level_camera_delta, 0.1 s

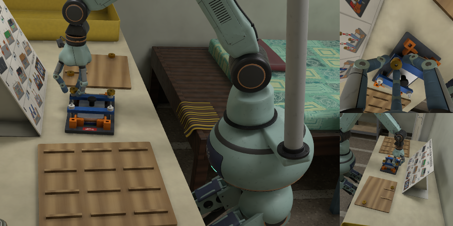R -210 768 1530, -1 100 0, 99 1 16, 33, tips 0 -25 147, 21 12 147, -21 13 147. Base. Camera 837, 5 47 88, 99 -11 0

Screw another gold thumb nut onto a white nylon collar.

R500499500500500500501t500500500i500500500m500500500
